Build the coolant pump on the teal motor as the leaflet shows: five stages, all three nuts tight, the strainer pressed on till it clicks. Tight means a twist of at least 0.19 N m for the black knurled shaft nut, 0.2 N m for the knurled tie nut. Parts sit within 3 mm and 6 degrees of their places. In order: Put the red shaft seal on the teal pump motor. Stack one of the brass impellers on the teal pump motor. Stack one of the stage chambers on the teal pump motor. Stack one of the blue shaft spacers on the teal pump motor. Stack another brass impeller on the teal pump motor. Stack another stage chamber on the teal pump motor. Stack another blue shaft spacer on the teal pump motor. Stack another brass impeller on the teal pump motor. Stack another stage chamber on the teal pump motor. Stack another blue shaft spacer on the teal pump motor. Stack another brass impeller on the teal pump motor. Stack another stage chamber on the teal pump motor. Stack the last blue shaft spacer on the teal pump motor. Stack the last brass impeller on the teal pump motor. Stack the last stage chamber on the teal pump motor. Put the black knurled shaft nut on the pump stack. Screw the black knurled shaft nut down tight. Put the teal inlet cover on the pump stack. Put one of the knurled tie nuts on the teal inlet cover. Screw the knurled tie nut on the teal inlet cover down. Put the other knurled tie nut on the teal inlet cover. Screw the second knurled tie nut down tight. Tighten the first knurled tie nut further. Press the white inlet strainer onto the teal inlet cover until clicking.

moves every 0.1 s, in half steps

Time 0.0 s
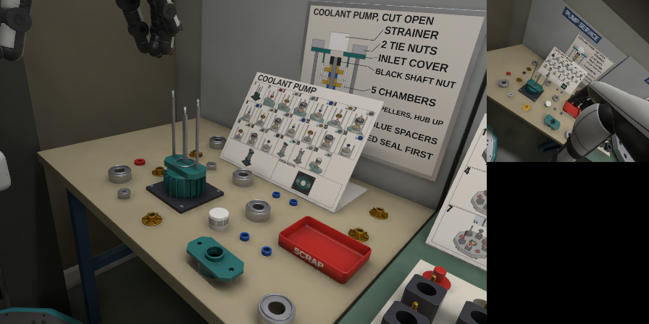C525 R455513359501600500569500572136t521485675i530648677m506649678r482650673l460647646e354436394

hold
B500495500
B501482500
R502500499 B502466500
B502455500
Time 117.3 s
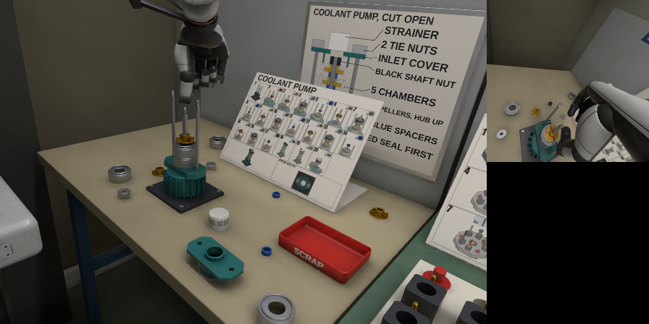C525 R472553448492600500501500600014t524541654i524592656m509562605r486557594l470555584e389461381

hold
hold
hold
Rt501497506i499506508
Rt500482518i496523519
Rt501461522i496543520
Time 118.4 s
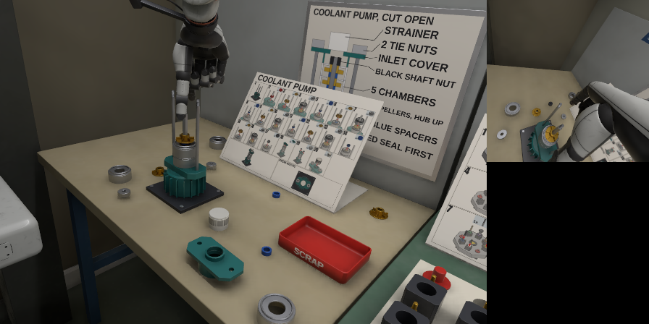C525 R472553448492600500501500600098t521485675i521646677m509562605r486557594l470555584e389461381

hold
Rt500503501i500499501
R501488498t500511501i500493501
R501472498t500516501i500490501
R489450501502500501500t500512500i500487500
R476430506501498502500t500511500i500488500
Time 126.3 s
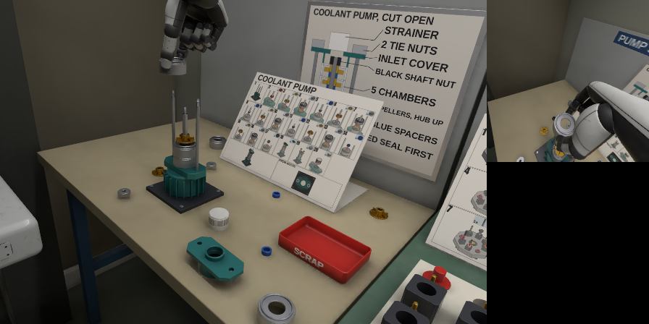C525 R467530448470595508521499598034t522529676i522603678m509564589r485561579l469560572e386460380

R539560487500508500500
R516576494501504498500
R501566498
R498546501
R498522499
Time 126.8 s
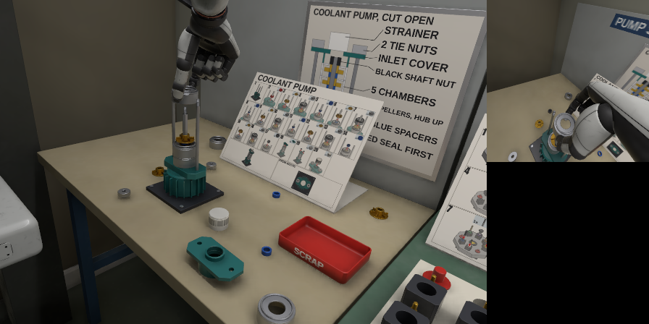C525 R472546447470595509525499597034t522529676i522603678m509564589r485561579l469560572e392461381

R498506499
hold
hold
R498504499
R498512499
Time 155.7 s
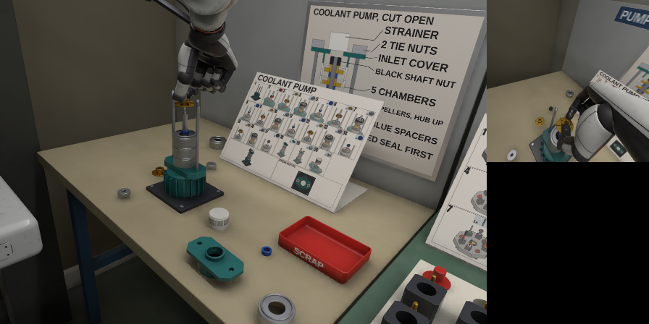C525 R471552447471595508525500597004t526548655i525583658m509564589r485561580l469560572e393462381

hold
Rt501514493i503486492
hold
hold
hold
R501498498
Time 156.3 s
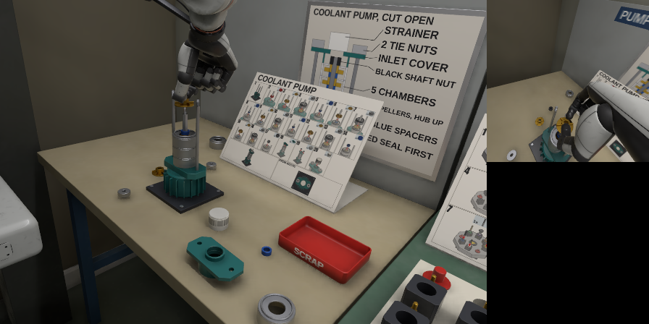C525 R471552447471595508525500597004t526547655i526583658m509564589r485561580l469560572e393461381

hold
hold
hold
R499508502500494500500
R501518502500488500500
R501524502
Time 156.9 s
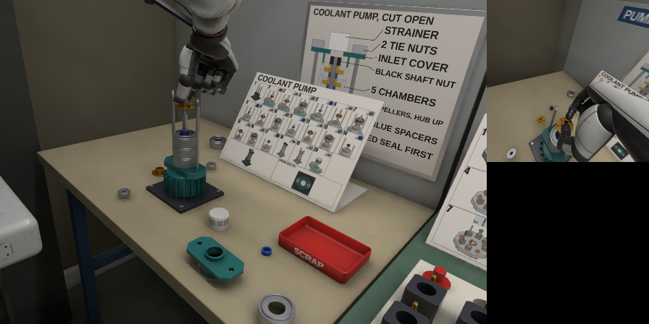C525 R472554448470595507520500598004t526547655i526583658m509564589r485561580l469560572e395462382

R500524500
R498528499
R498530499
R498536499
R498540499
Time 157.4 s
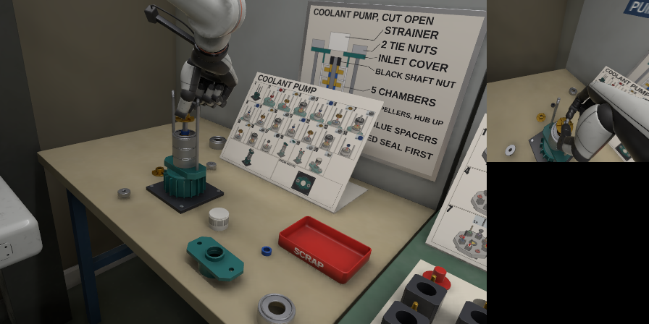C525 R472562448470595506520500598005t526547655i526582658m509564589r485561580l469560572e399463383

R498532499
R498518499
R498508501
hold
hold
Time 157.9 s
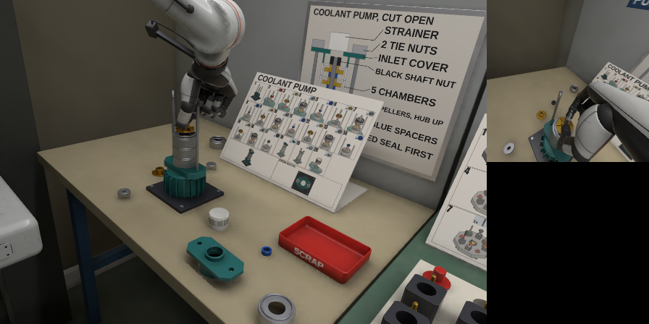C525 R472568448470595506520500598005t526547655i526582657m509564589r485561580l469560572e400464384

Rt500511495i501490494
Rt500504498i500496498
Rt500499500i500501500
Rt500499500i500502500
Rt500498500i500503500
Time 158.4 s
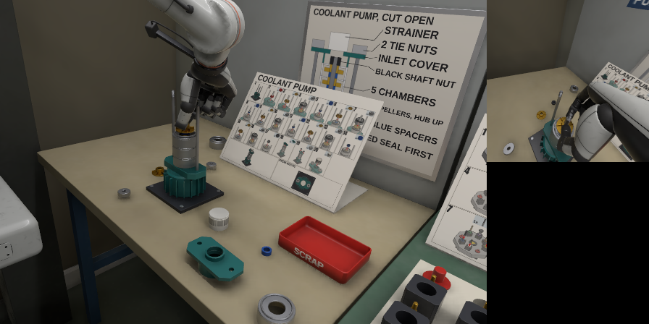C525 R472568448470595506520500598006t525546655i526583657m509564589r485561580l469560572e400464384

Rt501497500i500503500
Rt500494500i499507500m500499502r500499502l500499502
Rt499496500i499507500m500499508r500498506
Rt499499500m500497510r500498505l501497507
Rm500499510r500498509l501499504
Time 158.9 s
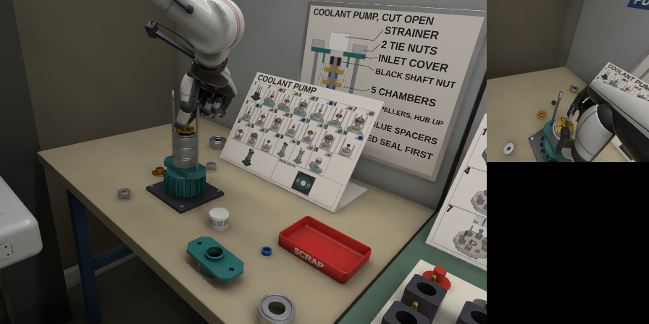C525 R472568448470595506520500598015t525541655i525591657m509562597r485559585l469558576e400464384

Rm500500507l501498507
Rm500501505r500499506l501499506
R501496498l501498504
R501486498r500500502l501500502
R498472499l501500501
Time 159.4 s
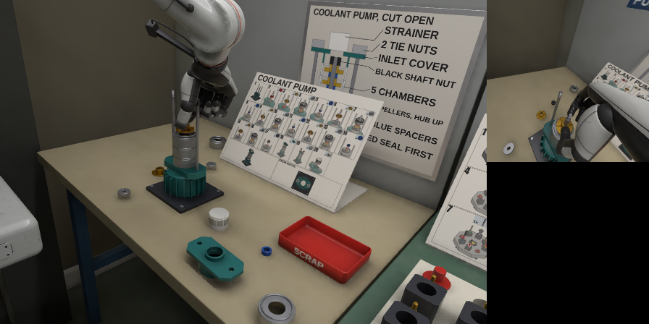C525 R472567448470595506520500598014t525541655i525592657m509562605r486557593l470555584e400464384

R498450499
R498434499500498500500
R499442498
R498462499
R500482500
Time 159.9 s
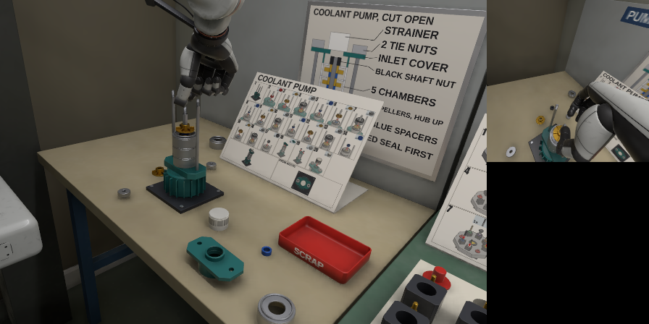C525 R472553448471595506519499598014t525542655i525592657m509562605r486557594l470555584e395462382

hold
hold
hold
hold
Rt500496505i499506507
Rt499481517i496523519
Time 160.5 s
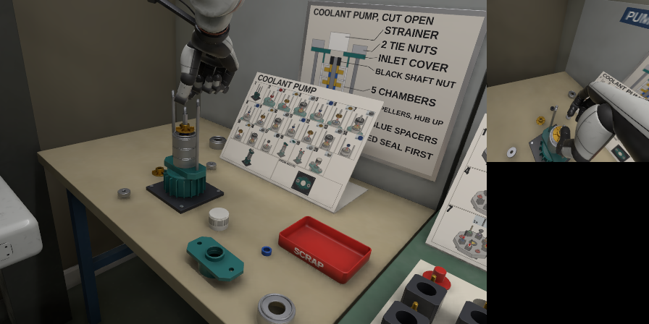C525 R472553448470595506519500598016t525540657i524594659m509562605r486557594l470555584e396462382

Rt498461521i497543519
Rt498456513i499541509
Rt499466502
Rt499483498i501511498
Rt499493499i500507499
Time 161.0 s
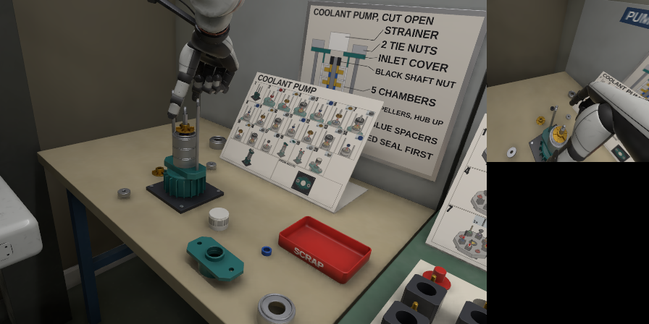C525 R472553448470595506519500598094t523487676i521644677m509562605r486557594l470555584e396462382

Rt499497499
hold
hold
R498484501t500508502i500488502
R498468506501502498500t500514502i500483502
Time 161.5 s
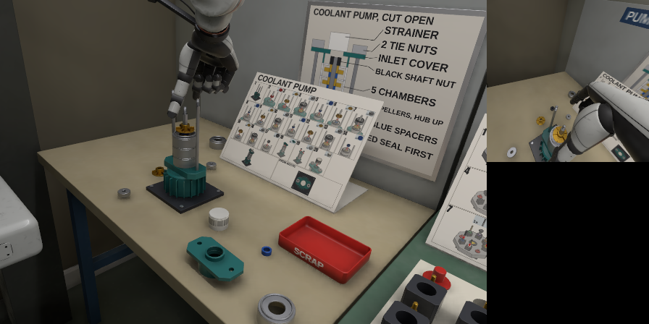C525 R472552448470595506519500598096t522486675i521645677m509562605r486557594l470555584e395462382

R501458519497506495500t500514501i500485501
R501454533492510490500i500488500
R504448555488514484500i500488500
R505442574487518480500i500488500
R506454585487520478500t500488498i500496500
